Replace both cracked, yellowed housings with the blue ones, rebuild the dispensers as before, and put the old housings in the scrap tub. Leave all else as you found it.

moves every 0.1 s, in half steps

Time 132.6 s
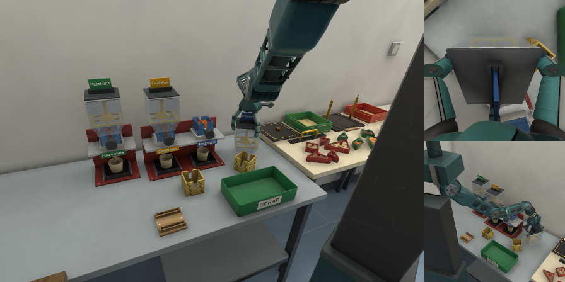C529 R545616492500600500444500417117t500430653i561535653m448530655e537543413

R497478497i473483500
R492458496500498500500i473483500
R482434494500496500500i473483500
R471412490502492499500i473482500m517491499
R462400484502490499500i474482500m517491499
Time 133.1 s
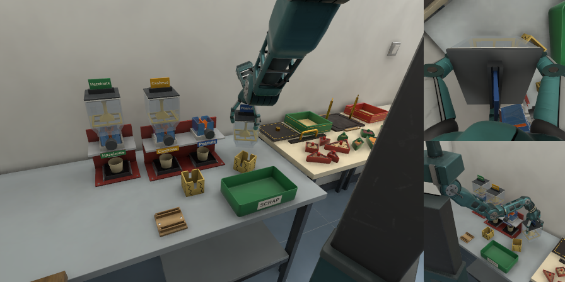C529 R542603491500600501447501415117t500430653i561535653m448530655e536546410

R455398482502490499500i474482500m517491499
R449398482500488500500i474482500m517491499
R445402480500486500500i474482500m517491499
R438404478502484499500i474482500m517491499
R434410476502482499500i474482500m517491499
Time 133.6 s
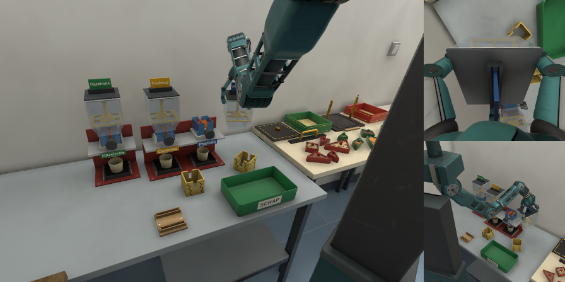C529 R529578486501600503457503410117t500430653i561535653m448530655e530546409

R425418473502480499500t501519502i474482500m517491499
R417428470502480499500t501519502i474482500m517491499
R408444466502478496500t501519502i474481500m517491499
R404460464502476496500t501519502i474481500m518491499
R402484464503474497500t501519502i474481500m518491499
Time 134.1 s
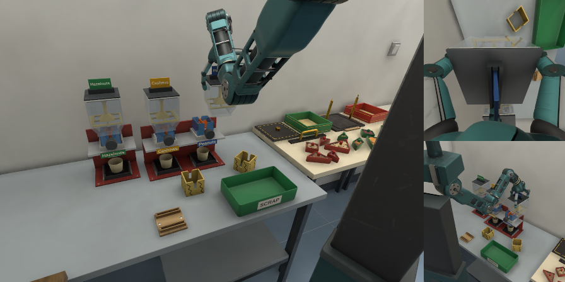C529 R508562478503600505475506403117t500430653i561535653m448530655e519544408

R408506466502476499500t501519502i474481500m518491499
R433522474502482499500t501519502i474481500m518491499
R459526484500490500500t501519502i474481500m518491499
R484518493500496500500t501519502i475481500m518491499
Rt501519502i475481500m518491499
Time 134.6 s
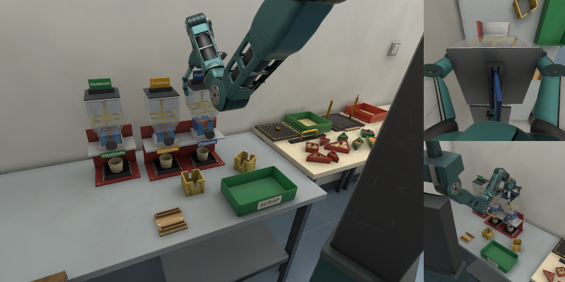C529 R492566473503600507488507401117t500430653i561535653m448530655e513547403

Rt501519502i475481500m518491499
Rt501519502i475480500m518491499
R499498498t501519502i475480500m518491499
R499504498t501519502i475480500m518491499
R499510498498500501500t501519502i475480500m518492499
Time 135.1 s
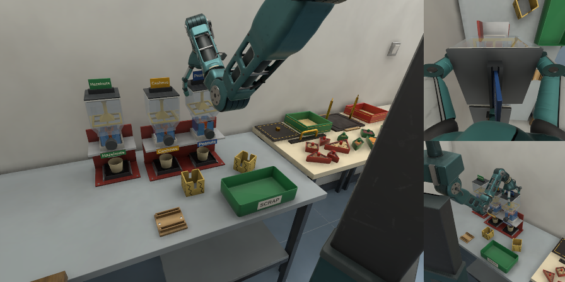C529 R492567473503600507488507401117t500430653i561535653m448530655e513547403

R502512499t501519502i475480500m517492499
R501508502t501519502i475480500m517492499
R503504507t501519502i475480500m517492499
R504500512t501519502i475480500m517492499
R506502511498500501500t501520502i475480500m517492499
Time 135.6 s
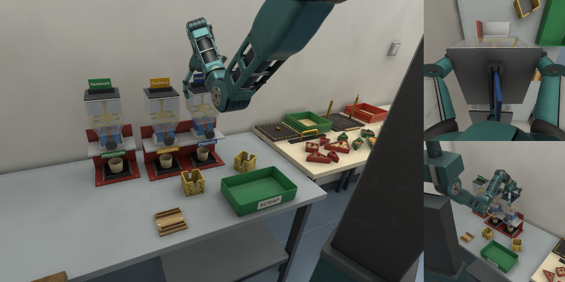C529 R493569474503600506488506401117t500430653i561535653m448530655e514547403

R505506509494500502500t501519502i475480500m517492499
R505512509490500503500t501519502i475480500m517492499
R503516510487500506500t501519502i475480500m517492499
R503510507491500505500t501520502i475480500m517492499
Rt501520502i475480500m517492499
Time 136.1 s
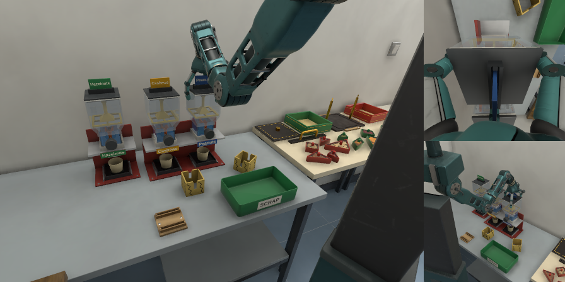C529 R494573477499600498488497401117t500430653i561535653m448530655e515545407

Rt501519501i475480500m517492499
Rt501519501i475480500m516493499
R499502498t501515502i481485501m512494500
Rt500505501i494495501m504498500
Rt500499500i501500500m499500500
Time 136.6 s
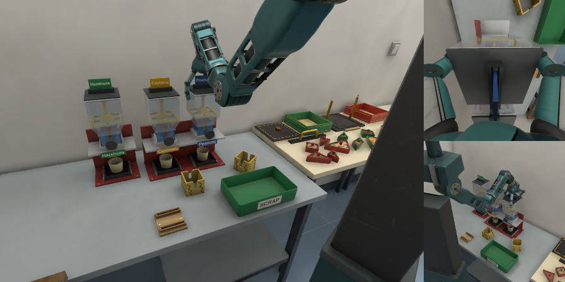C529 R494573476499600498488498401118t500429653i561535653m448530655e515545406

Rt500499500m499501500
Rt500499500i501501500m498501500
Rt500499501i501501501m498501501
Rt500494500i505503500m494504500
Rt500494500i507504500m491505499
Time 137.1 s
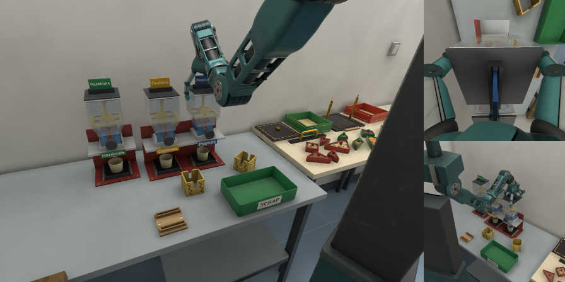C529 R494573476499600498488498401127t500424653i565538653m444532656e515545406

Rt500495500i506504500m491505498
Rt500499500i502501500m492504498
R500496500m494504498
R500480500t500496500i502501500m491505499
R500458500m493504499
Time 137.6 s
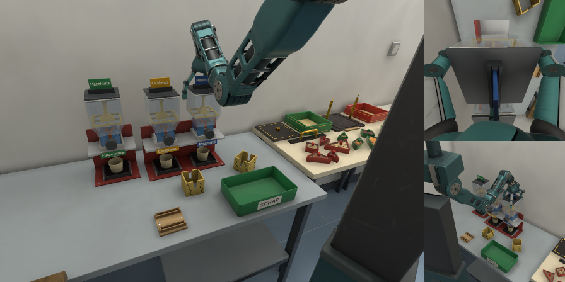C529 R494572476499600498488498401144t500420652i571541653m432539653e515544407

R503432497500502500500
R508416491500506500500
R525428470499514498500
R544456447499520498500t500504500i497499500m502499500
R563494429499528498500t500510500i493496500m507496500
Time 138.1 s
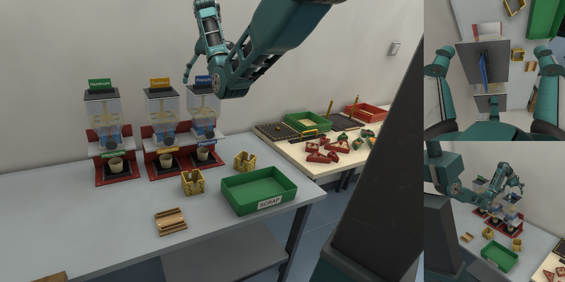C529 R498555471499600498480498402148t500417652i572542653m428541653e514542410

R572526424499534498500t500512500i490494500m510494500
R573550428499540498500t500510500i491495500m509495500
R568560435499540498500t500507500i491495499m509495499
R562566443499540498500t500505500i491495500m509495500
R557568449499540498500t500505500i492495500m508495500
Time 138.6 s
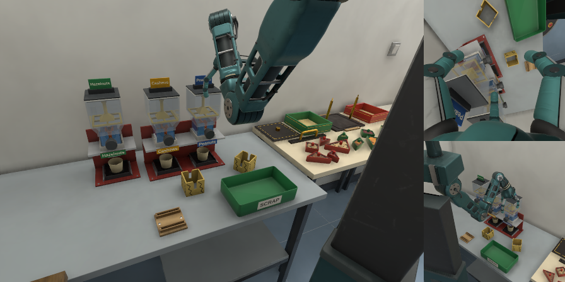C529 R516566453499600498449498414117t500432653i558533653m443533653e523555395

R552570453499542498500t500506500i496498500m504498500
R549570456499542498500i501500500m500500499
R544572459499540498500t500501500i493496500m507496500
R540574460499538498500t500498500i499499500m501499500
R536576461500540497500t500503500i498499500
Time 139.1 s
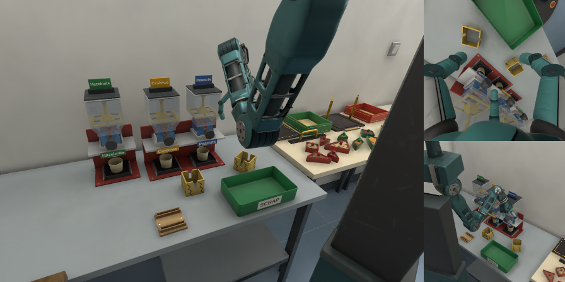C529 R528585442499600498421498438104t500436653i551529653m450529653e531563379

R533580461500540497500t500509500i492495500m508495500
R527586460499540498500t500503500i501500500m499501500
R523592461500540500500
R510598461502538499500
R494604461502532499500
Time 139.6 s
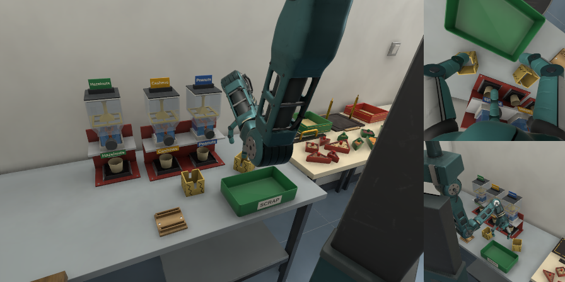C529 R534608432499600499405499470102t500440653i551530653m449530653e535566366

R467600465502522499500
R441588471
R413562480500500500500
R395540487500492500500
R385516495501488502500
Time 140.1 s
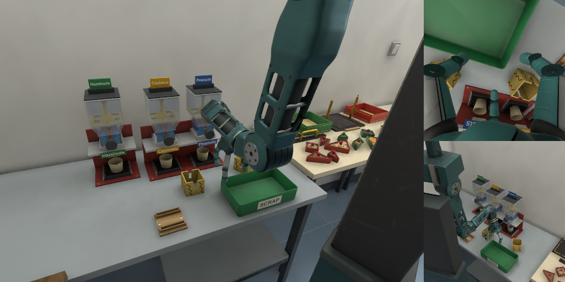C529 R518627425501600499403501477104t500440653i552530653m448530653e533566364

R383500499501488502500
R386486502500488503500
R394482503498488501500
R416486504498490501500
R441492504500492500500
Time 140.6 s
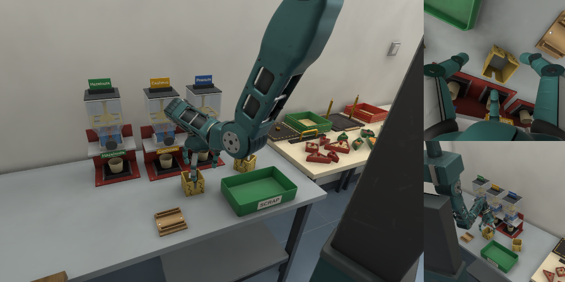C529 R490625425501600500406501467104t500440653i552530653m448530653e520563373

R471498503
hold
hold
hold
hold
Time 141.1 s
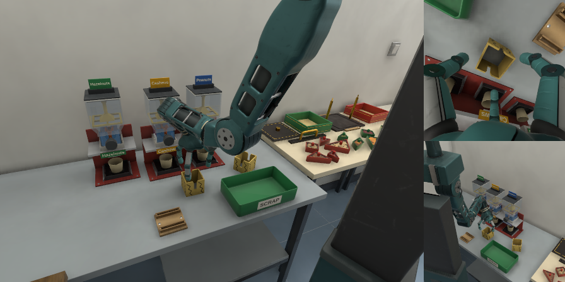C529 R487625425501600500406501465104t500440653i552530653m448530653e517562374

hold
R500512500500500503500
R503528500500498503500t500502500i499499500m502499500
R503542500t500504500i497498500m504498500
R500544500t500504500
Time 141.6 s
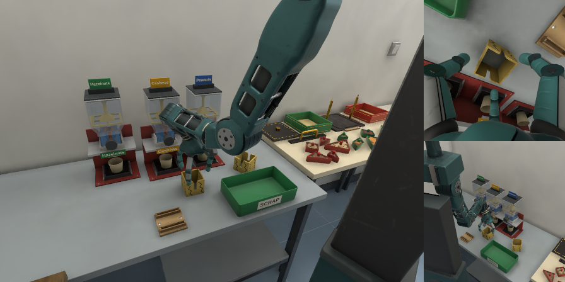C529 R487631425499600500407499464099t500442653i550529653m450529653e518562374

R500538500t500503500i496498500m504498500
R500528500t500502500
R500516500t500502500
Rt500497500i500500499
Rt500502500i494497500m506496500
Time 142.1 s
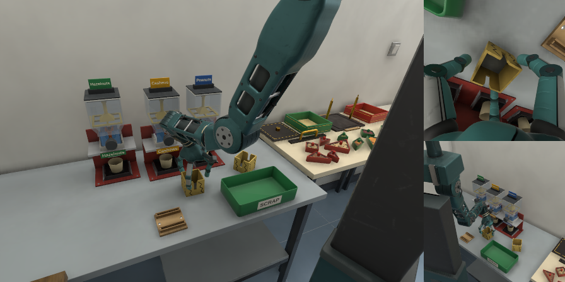C529 R487636425499600500407499464094t500443653i547527652m453527653e517561375

Rt500501500i499499500m502499500
Rt500508500i494497500m506497500
Rt500511500i491495500m508495500
Rt500512500i491495500m504498500
Rt500500499i497498499
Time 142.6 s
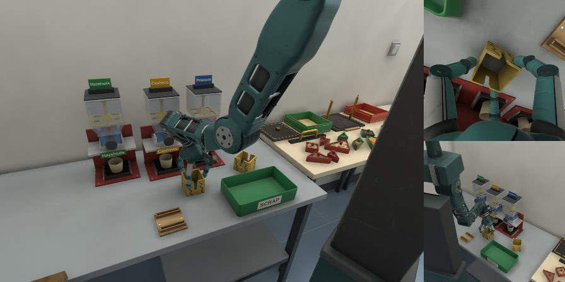C529 R487636425499600500407499464078t500456653i542524653m457525653e517561375

Rt500501499i491495498m510494498
Rt500506498i484491496m518490496
Rt500511498i481489496m520488495
hold
hold
R500496500t500506499
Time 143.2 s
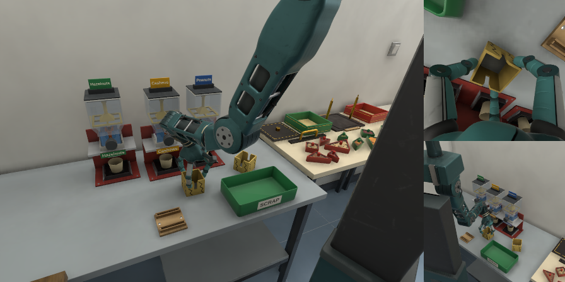C529 R487636425499600500407499464075t500458651i541524652m458524652e517561375

R500490500m520489496
R500480500
R500474500m520489496
R500472500m520489496
R500480500i481490496m520489496
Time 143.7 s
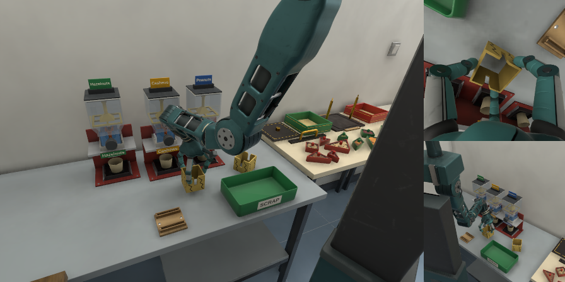C529 R487631425499600500407499464075t500458651i541524652m459524652e518562374

Ri481490496m520490496
Ri481490496m520490496
Ri481490496m520490496
R501496502i481490496m520490496
R510482500i481490496m520490496
R523464500500498500500i481490496m520490496
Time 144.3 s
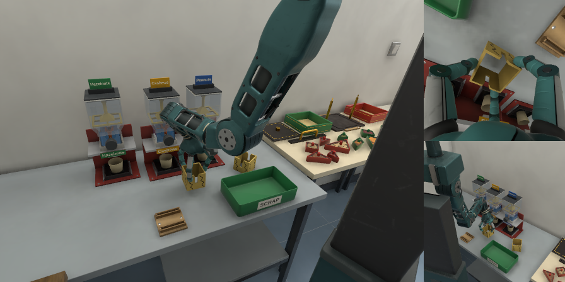C529 R488628426499600500407499464075t500458651i541524652m459524652e518562374

R547448498500496500500i481490496m520490496
R573438495499492498500i481490496m520490496
R591438486499490498500i480490496m520490496
R601448478499490498500i480490496m520490496
R606464469502492499500i480490496m520490496
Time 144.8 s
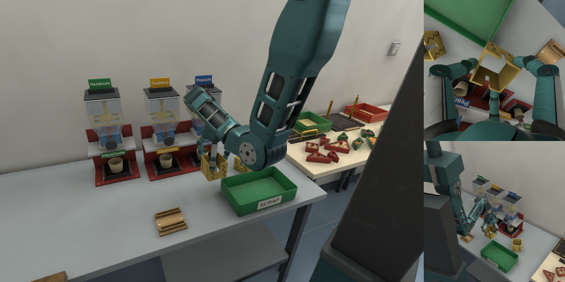C529 R509614422500600499410499457075t500458651i541524652m459524652e530566364

R608480465502494499500i480491496m520490496
R606498463500500497500i480491496m520491496
R599512467499506498500i480491496m520491496
R576522473499510498500i480491496m520491496
R549524484502508499500i480491496m520491496
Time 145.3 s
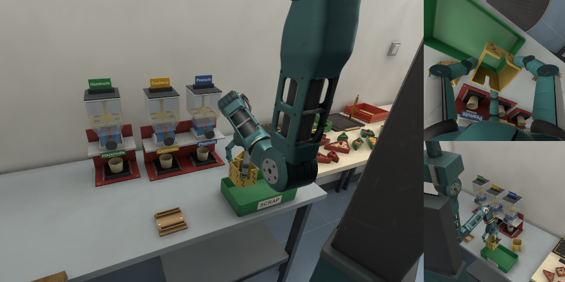C529 R533615414500600499408499460075t500458651i541524652m459524652e541567348

R521518494502504499500i480491496m521491496
R506508498i480491496m521491496
Ri480491496m521491496
Ri480491496m521491496
Ri480491496m521491496
Ri480491496m521491496
R501502502i480491496m521491496
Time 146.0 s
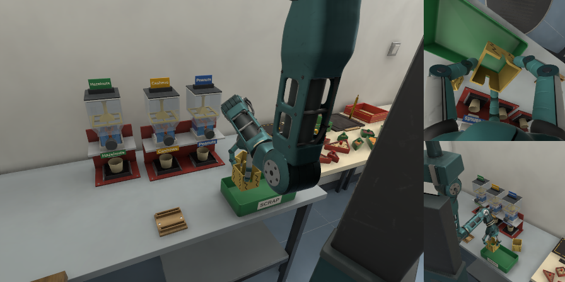C529 R535617414500600499408500461075t500458651i541524652m459524652e542567346

R506514501499498498500i480491496m521491496
R508528501499496498500i480491496m521492496
R507546499499496498500i480491496m521492496
R503556500i480492496m521492496
R502560499i480492496m521492496
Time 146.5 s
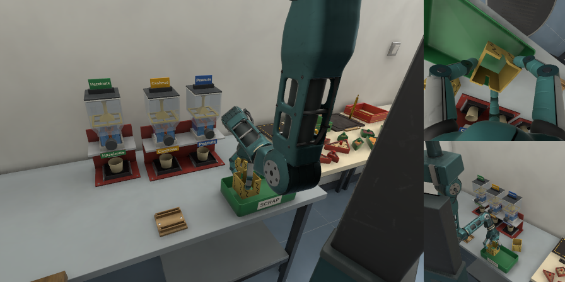C529 R536627414501600498409500459075t500458651i541524652m459524652e542566345

R500558500i480492496m521492496
R500546500i480492496m521492496
R500530500t500505499i485494497m516494497
R500514500t500502500i495498500m506498500
R499506498t500499500i501500500m499500500
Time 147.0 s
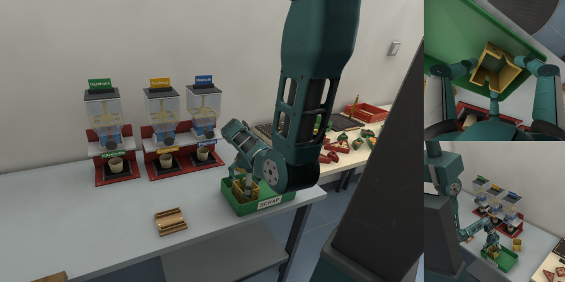C529 R536636414501600499409501459077t500457652i542525652m458524652e541567346

Rt500498500m499501500
Rt500498500i501501500m498501500
Rt500497500i502501500m498501500
R500500500t500493500i505503500m495503500
Rt500492500
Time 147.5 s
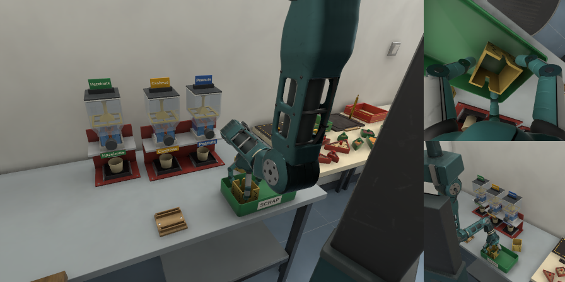C529 R536636414501600499409500459087t500452652i546527652m454527652e541567346

Rt500494501i502501500m498501500
Ri499500500m501500500
hold
hold
R500482500t500495500i503502500m497502500
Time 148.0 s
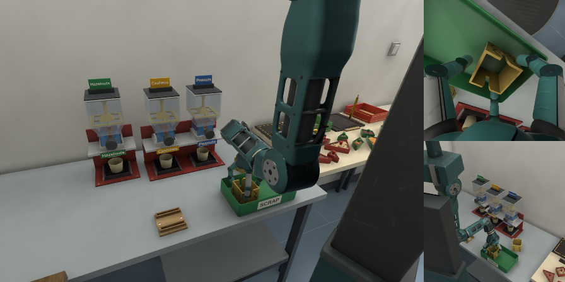C529 R536636414501600499409501459090t500447653i547527652m453527652e541567346

R501464502t500497500i502501500m498501500
R503460510500498500500t500493500i505503500m495503500
R504466525500496500500
R505472555500488500500
R508476581500480500500t500499500
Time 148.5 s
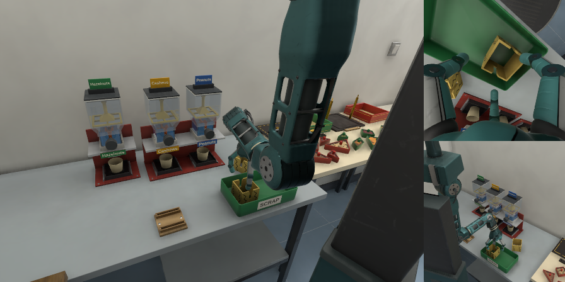C529 R537627421501600499411500454103t500440653i552530652m449530652e540567349

R512480598501470502500
R514484604501466502500
R514488604500462500500
R515492601500462500500
R513498600503464500500
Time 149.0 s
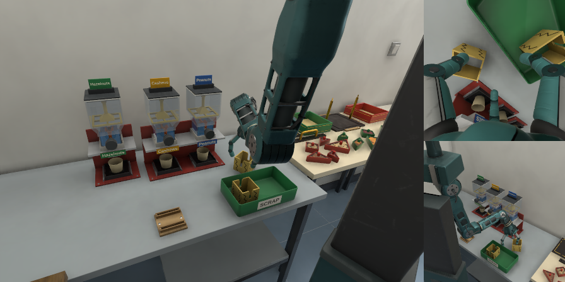C529 R541624448500600498430499428103t500440653i552530652m448530652e536566368

R512504595504470502500
R510504577503480500500
R507500553503488500500
R504500527
hold
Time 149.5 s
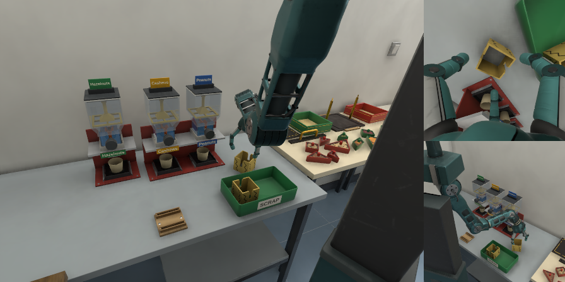C529 R543625463500600500441500419103t500440653i552530652m448530652e537562383

hold
R499498498500500500500
hold
hold
hold
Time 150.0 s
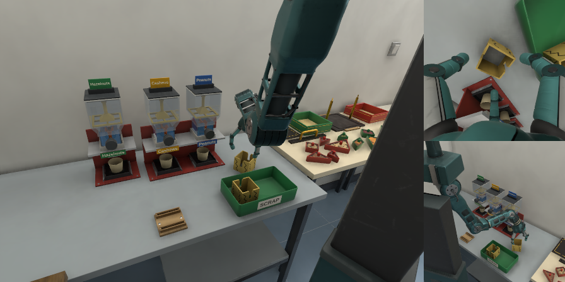C529 R542625463500600500441500419103t500440653i552530652m448530652e537562383

hold
R499514498
R497530500500498500500t500504500i497498500m503498500
R497544500t500506500i495497500m505497500
R498546501
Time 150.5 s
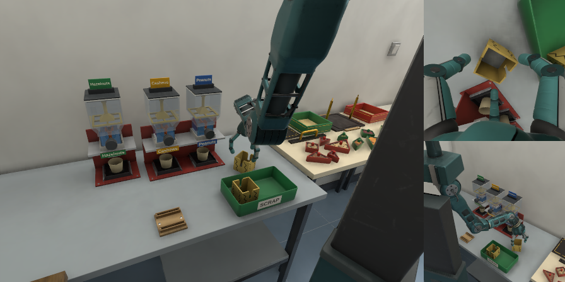C529 R542631462500600500441500419095t500444653i549528652m452528652e536562383

R500540500
R500528500
R500516500
Rt500497500i498499500m502499500
Rt500502500i491495500m509495500
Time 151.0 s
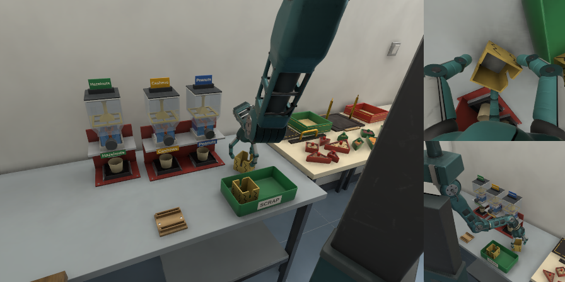C529 R542636463500600500441500419091t500444653i546527652m454527652e536561385

Rt500501500i497499500m502499500
Rt500507500i494497500m505497500
Rt500511500i501500500m499500500
Rt500512500
Rt500501500i495497500m505497500
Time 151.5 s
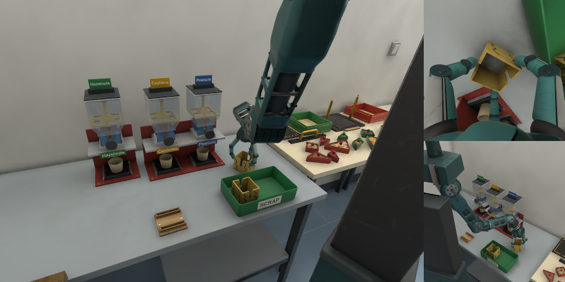C529 R542636462500600500441500419079t500457653i544525652m456525652e536561385

Rt500501499i488493498m512493498
Rt500506498i482489497m518490497
Rt500510498i480489496m520489496
Ri481489496m519489496
Rt500505499
R500498500i481489496m520489496
R500490500
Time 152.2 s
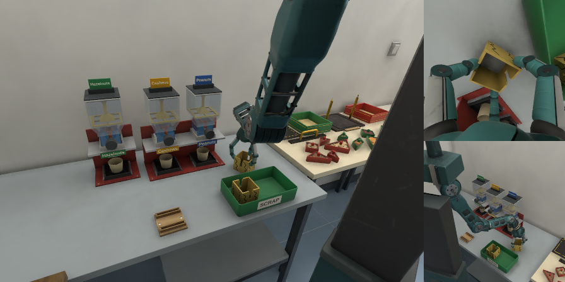C529 R542636462500600500441500419074t500459652i541524652m458524652e536561385

R500480500
R500472500
R500472500
R500480500m520489496
Rm520489496
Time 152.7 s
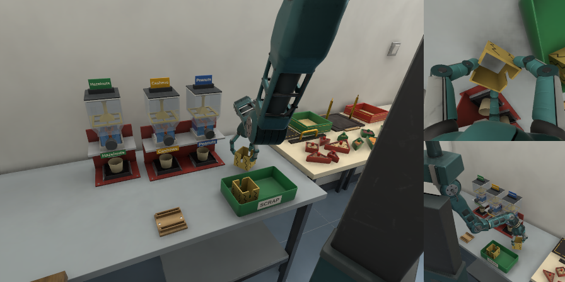C529 R542631463500600500441500419074t500459652i541524652m459524652e536562383

Ri480489496m520489496
Ri480490496m520490496
R500498497i480490496m520490496
R504484492500504500500i480490496m520490496
R509468485500506500500i480490496m520490496
R517448473500512500500i480490496m520490496
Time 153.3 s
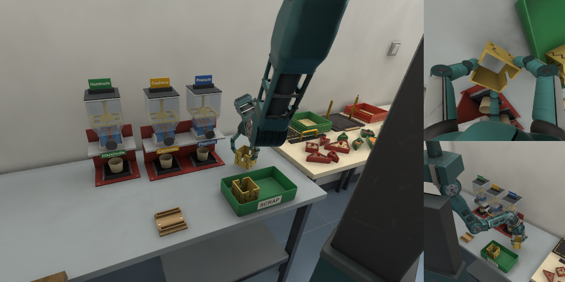C529 R543628461500600500440500420074t500459652i541524652m459524652e537562381

R523436458500518500500i480490496m520490496
R531444437499526498500i480490496m520490496
R537462422499532498500i480490496m520490496
R540480412499534498500i480490496m520490496
R541490411499534498500i480490496m520490496
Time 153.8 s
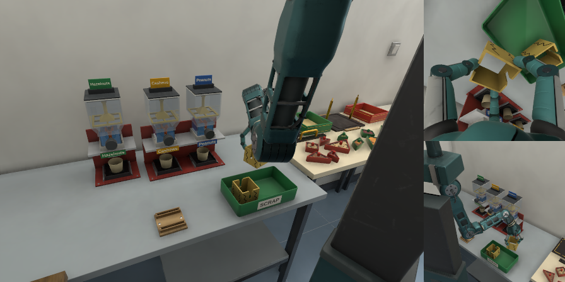C529 R551616445500600500423500436074t500459652i541524652m459524652e538566368

R542498412497534500500i480490496m520490496
R539502420498532501500i480490496m520490496
R528508439500526500500i480491496m520490496
R519510459499518498500i480491496m520491496
R509508480i480491496m520491496
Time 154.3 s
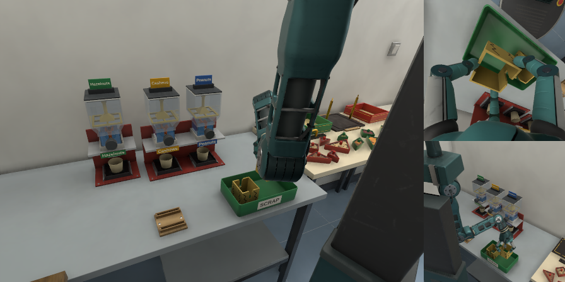C529 R559616427500600500410500456074t500459652i541524652m459524652e539567354

Ri480491496m521491496
Ri479491496m521491496
Ri479491496m521491496
Ri479491496m521491496
Ri479491495m521491495
R502502499i479491495m521491495
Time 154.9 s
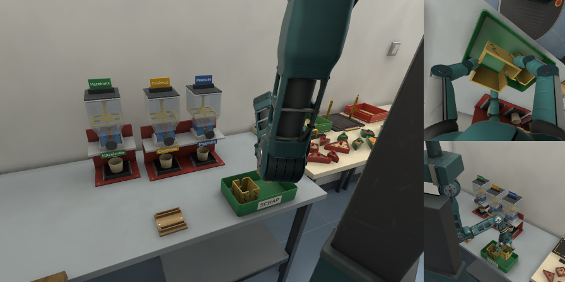C529 R560617426500600499409500458074t500459652i541524652m459524652e539567354

R502516496500502500500i479491496m521491496
R503532495501506502500i480492496m520491496
R502548496i479492496m520492496
R502556499i479492496m521491496
R500560500i479492496m521491496
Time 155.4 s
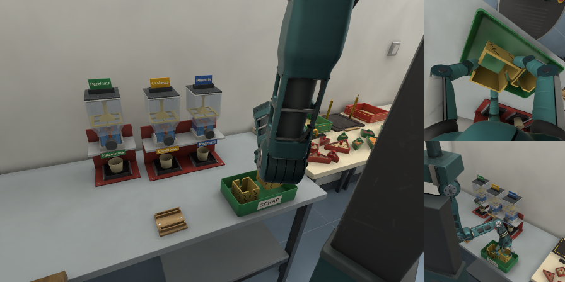C529 R560626425500600500408500461074t500459652i541524652m459524652e539567353

R500556500i479492496m521492496
R500544500i479492496m521492496
R500530500t500503499i484494497m516494497
R500514500t500501500i495498500m505498500
Rt500499500i501500500m499500500
